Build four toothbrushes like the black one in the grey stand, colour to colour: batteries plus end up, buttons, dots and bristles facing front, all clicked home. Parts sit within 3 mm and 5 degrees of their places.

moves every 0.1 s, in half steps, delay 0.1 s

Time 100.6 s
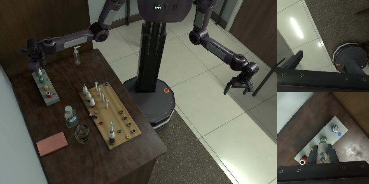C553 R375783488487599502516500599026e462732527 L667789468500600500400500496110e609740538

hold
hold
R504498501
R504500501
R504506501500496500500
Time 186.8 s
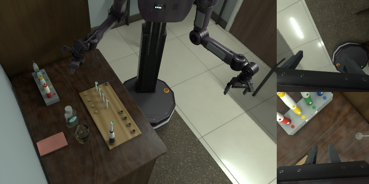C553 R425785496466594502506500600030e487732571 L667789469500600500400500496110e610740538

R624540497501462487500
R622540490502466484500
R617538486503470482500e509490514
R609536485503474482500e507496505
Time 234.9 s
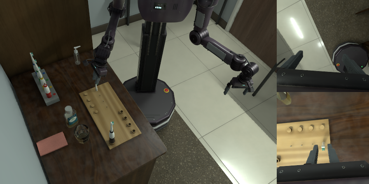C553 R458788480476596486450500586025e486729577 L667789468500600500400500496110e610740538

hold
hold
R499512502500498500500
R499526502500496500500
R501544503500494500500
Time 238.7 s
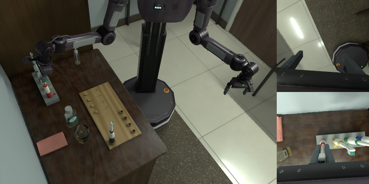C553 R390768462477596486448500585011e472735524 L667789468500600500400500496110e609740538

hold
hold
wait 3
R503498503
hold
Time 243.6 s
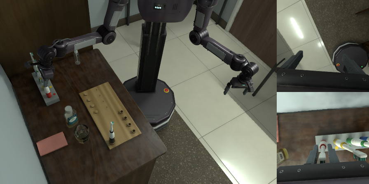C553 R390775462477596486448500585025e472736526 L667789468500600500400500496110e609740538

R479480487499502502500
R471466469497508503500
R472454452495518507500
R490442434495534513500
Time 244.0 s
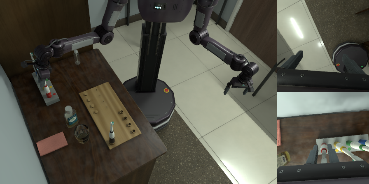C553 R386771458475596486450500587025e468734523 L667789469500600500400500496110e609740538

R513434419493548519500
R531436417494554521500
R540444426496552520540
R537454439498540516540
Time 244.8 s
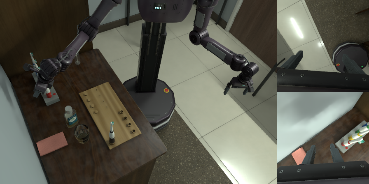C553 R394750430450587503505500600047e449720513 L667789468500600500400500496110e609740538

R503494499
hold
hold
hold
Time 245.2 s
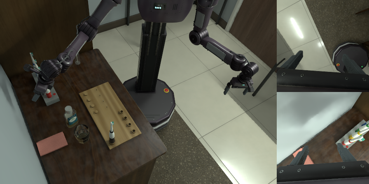C553 R395749429450587504506500600080e449719511 L667789469500600500400500496110e609740538

hold
hold
hold
hold
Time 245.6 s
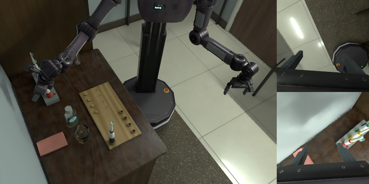C553 R395750429450587503506500600080e449719511 L667789468500600500400500496110e609740538

hold
hold
hold
hold
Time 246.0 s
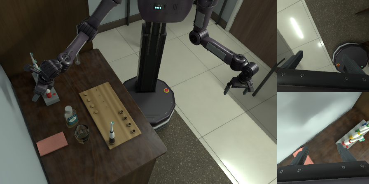C553 R395750429450587503506500600080e449719511 L667789468500600500400500496110e609740538

done
